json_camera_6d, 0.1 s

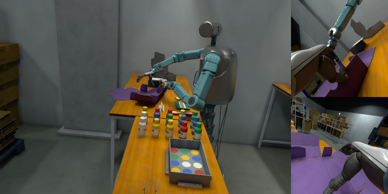R 3 -112 1923, -15 97 -19, -86 -22 -47, 96, tips 15 -32 111, 21 124 112, 4 124 113. L 139 -76 1903, -36 50 78, 33 86 -40, 16, tips 21 -25 104, 17 -68 107, 6 -43 74. Base. Camera 658, 6 -94 -34
{"right": {"position": [0.003, -0.112, 1.923], "rotation": [0.495, -0.097, -0.863, -0.856, -0.223, -0.466], "gripper": 0.096, "thumb": [0.015, -0.032, 0.111], "index": [0.021, 0.124, 0.112], "middle": [0.004, 0.124, 0.113]}, "left": {"position": [0.139, -0.076, 1.903], "rotation": [0.872, -0.112, 0.477, 0.327, 0.858, -0.397], "gripper": 0.016, "thumb": [0.021, -0.025, 0.104], "index": [0.017, -0.068, 0.107], "middle": [0.006, -0.043, 0.074]}, "base": [0.000, 0.000, 0.000]}

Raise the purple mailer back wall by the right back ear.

{"right": {"position": [0.003, -0.116, 1.935], "rotation": [0.358, -0.164, -0.919, -0.922, -0.216, -0.321], "gripper": 0.096, "thumb": [0.015, -0.029, 0.113], "index": [0.021, 0.121, 0.115], "middle": [0.004, 0.121, 0.115]}, "left": {"position": [0.138, -0.064, 1.909], "rotation": [0.871, -0.116, 0.477, 0.334, 0.853, -0.401], "gripper": 0.024, "thumb": [0.022, -0.015, 0.105], "index": [0.017, -0.068, 0.107], "middle": [0.006, -0.044, 0.075]}, "base": [0.000, 0.000, 0.000]}
